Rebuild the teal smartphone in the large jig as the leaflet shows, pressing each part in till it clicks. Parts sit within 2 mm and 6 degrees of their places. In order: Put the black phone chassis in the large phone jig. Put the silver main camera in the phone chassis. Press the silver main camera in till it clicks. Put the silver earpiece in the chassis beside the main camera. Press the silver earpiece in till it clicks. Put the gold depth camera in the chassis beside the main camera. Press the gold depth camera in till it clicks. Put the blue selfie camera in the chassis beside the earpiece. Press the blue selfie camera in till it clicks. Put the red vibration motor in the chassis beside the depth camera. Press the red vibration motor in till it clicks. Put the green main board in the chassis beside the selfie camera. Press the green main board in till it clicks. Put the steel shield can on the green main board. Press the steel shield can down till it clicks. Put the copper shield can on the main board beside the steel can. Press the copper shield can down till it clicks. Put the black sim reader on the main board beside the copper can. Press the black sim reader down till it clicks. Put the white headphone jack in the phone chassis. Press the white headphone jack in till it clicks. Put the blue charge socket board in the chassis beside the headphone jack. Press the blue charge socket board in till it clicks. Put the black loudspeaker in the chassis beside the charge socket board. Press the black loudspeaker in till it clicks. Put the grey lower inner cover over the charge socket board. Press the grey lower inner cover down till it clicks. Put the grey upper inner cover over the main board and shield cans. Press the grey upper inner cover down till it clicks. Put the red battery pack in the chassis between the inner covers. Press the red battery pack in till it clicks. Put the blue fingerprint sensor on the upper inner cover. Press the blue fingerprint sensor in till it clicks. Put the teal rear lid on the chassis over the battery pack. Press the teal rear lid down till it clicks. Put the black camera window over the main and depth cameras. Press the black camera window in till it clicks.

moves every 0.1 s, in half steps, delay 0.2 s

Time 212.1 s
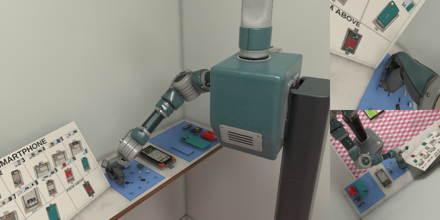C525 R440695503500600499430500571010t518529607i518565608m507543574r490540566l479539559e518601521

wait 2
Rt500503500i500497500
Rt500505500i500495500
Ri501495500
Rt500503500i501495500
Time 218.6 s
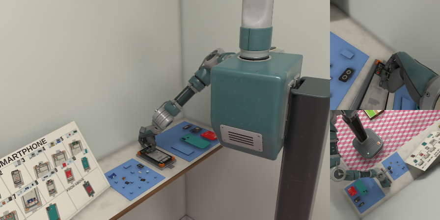C525 R470689553499600499431500572011t517528606i518565608m507544574r490540566l479539559e550589546

R496504501502498500500
R500506498
R503514496
R503520496e491512494
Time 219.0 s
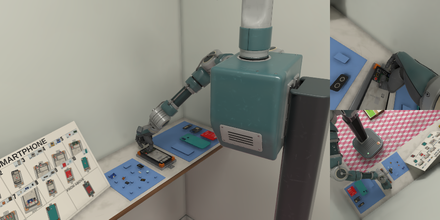C525 R468691555499600500430500571014t517527607i517567608m507544574r490540566l479539559e549590545

R505524497e493512493
R504526499e495516493
Rt501498503e497514495
R504522501500500500500t501497505
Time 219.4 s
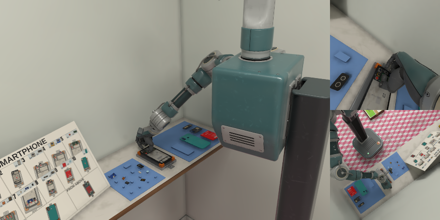C525 R468692555499600499430500571012t517529603i517567608m507544574r490540566l479539559e548590544

hold
Rt502496506
Rt502495506
R502514500t501502504i501494499
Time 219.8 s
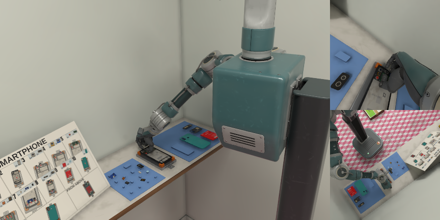C525 R468692555499600499430500571012t517529603i517567608m507544574r490540566l479539559e548590544

R502496498t501502503
R498484486505500497500
R486476463509500493500t500503501i500499500
R473476431514500488500t500499500i500499500e448490481
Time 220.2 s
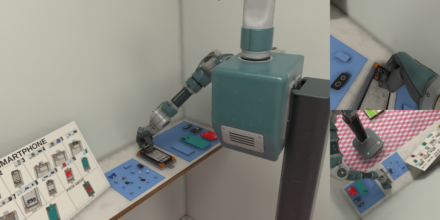C525 R468691555500600499430501571008t518530606i518562607m507544574r490540566l479539559e548589545

R461484404517502481500t500504498i501494498m500500498r500500498l500500499e419494464
R455494389520502477500t500501500i500499500m499500500r500500501l500500501e397506447
R452498385522502475500t501506498i501496498m500500499r500500499l500500499e394516432
R452498387522500475500t500500501i499503501m500500501r500500501l500500501e395520420
